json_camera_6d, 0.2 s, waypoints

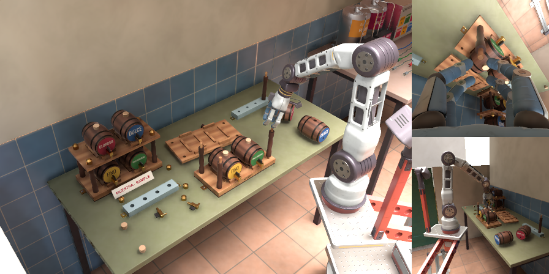R 274 -69 1820, -31 72 62, -9 62 -78, 22, tips 18 -20 146, 18 19 146, -18 18 147, -18 -18 147. Base. Camera 1329, 0 -78 -63
{"arm": {"position": [0.274, -0.069, 1.820], "rotation": [0.946, 0.299, 0.125, -0.094, 0.624, -0.775], "gripper": 0.022, "thumb": [0.018, -0.020, 0.146], "index": [0.018, 0.019, 0.146], "middle": [-0.018, 0.018, 0.147], "ring": [-0.018, -0.018, 0.147]}, "base": [0.000, 0.000, 0.000]}

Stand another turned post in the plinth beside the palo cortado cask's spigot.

{"arm": {"position": [0.274, -0.064, 1.824], "rotation": [0.945, 0.304, 0.119, -0.103, 0.624, -0.775], "gripper": 0.009, "thumb": [0.018, -0.013, 0.147], "index": [0.018, 0.011, 0.147], "middle": [-0.018, 0.009, 0.147], "ring": [-0.018, -0.010, 0.147]}, "base": [0.000, 0.000, 0.000]}
